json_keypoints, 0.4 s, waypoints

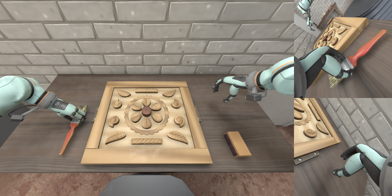R 467 -308 110, 0 0 -100, 95 32 0, 44, tips 13 11 105, 17 67 106, 3 67 106. L 394 304 29, -1 0 -100, 4 100 0, 35, tips 12 -13 105, 17 -60 105, 3 -60 106. Base. Head 0 40. Camera 182 0 452, 62 0 -79, 0 -100 0
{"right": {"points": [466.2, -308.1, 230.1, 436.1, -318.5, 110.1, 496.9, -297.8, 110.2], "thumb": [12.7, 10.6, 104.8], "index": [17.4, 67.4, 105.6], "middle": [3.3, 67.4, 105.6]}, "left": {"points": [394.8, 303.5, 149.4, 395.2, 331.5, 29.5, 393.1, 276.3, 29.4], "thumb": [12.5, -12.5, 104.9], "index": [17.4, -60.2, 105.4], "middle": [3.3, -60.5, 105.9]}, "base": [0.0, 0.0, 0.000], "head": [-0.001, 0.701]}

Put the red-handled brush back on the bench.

{"right": {"points": [466.1, -308.1, 230.2, 436.0, -318.4, 110.1, 496.9, -297.7, 110.3], "thumb": [12.8, 10.0, 104.8], "index": [17.3, 67.0, 105.5], "middle": [3.3, 67.5, 105.5]}, "left": {"points": [394.8, 302.7, 135.1, 394.9, 323.2, 15.1, 393.4, 282.9, 15.0], "thumb": [13.0, -24.5, 103.5], "index": [17.0, -52.6, 103.4], "middle": [3.6, -56.2, 104.0]}}
